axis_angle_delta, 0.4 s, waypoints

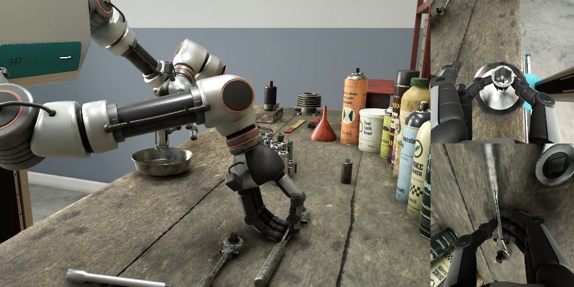R 739 -139 16, 45 -2 -89, -89 4 -45, 5, tips 0 -17 146, 23 5 145, 0 5 145, -23 6 145. L 382 94 112, 2 -73 -68, -100 -2 0, 26, tips 0 22 144, 23 -78 145, 0 -21 146, -23 -78 145. Base. Camera 882 -809 342, -36 90 -26, 93 37 0

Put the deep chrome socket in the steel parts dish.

right position: 0.2 -0.3 -1.8; rotation: -0.31 0.92 -0.22 1.1; gripper: 0.0; thumb: 0.0 1.0 -0.3; index: 0.0 0.2 0.1; middle: 0.0 0.1 0.1; ring: 0.0 0.1 0.1
left position: 0.3 -0.1 -0.7; rotation: -0.13 0.31 0.94 0.7; gripper: 1.2; thumb: 0.0 -3.5 -1.9; index: 0.0 0.0 0.0; middle: 0.0 5.1 -3.5; ring: 0.0 -0.1 0.0
